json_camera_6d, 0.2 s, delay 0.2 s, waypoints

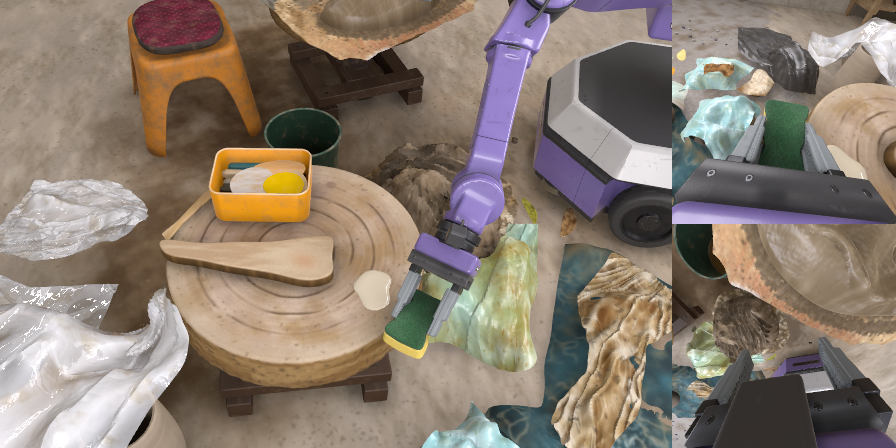R 194 -502 1331, 0 68 74, 27 -71 65, 94. L 121 144 963, -44 89 -4, -84 -40 37, 50. Camera 1107, 0 -68 -74
{"right": {"position": [0.194, -0.502, 1.331], "rotation": [-0.963, -0.196, 0.185, 0.269, -0.711, 0.650], "gripper": 0.094}, "left": {"position": [0.121, 0.144, 0.963], "rotation": [-0.317, -0.199, -0.927, -0.838, -0.400, 0.372], "gripper": 0.050}}

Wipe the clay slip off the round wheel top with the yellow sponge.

{"right": {"position": [0.195, -0.503, 1.331], "rotation": [-0.963, -0.196, 0.184, 0.269, -0.710, 0.650], "gripper": 0.094}, "left": {"position": [0.104, 0.139, 0.975], "rotation": [-0.310, -0.199, -0.930, -0.842, -0.397, 0.366], "gripper": 0.047}}
